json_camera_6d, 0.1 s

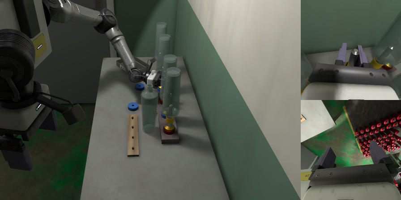R -216 79 525, -2 81 58, -15 57 -80, 94. L 95 -94 1424, 96 19 -23, -30 55 -78, 25. Base. Camera 915, 2 -81 -59
{"right": {"position": [-0.216, 0.079, 0.525], "rotation": [0.988, 0.102, -0.113, -0.151, 0.574, -0.805], "gripper": 0.094}, "left": {"position": [0.095, -0.094, 1.424], "rotation": [0.019, -0.811, -0.584, -0.295, 0.554, -0.779], "gripper": 0.025}, "base": [0.000, 0.000, 0.000]}

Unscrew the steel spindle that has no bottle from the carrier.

{"right": {"position": [-0.215, 0.078, 0.527], "rotation": [0.988, 0.101, -0.113, -0.151, 0.576, -0.803], "gripper": 0.094}, "left": {"position": [0.094, -0.086, 1.410], "rotation": [0.017, -0.810, -0.587, -0.288, 0.558, -0.778], "gripper": 0.023}, "base": [0.000, 0.000, 0.001]}
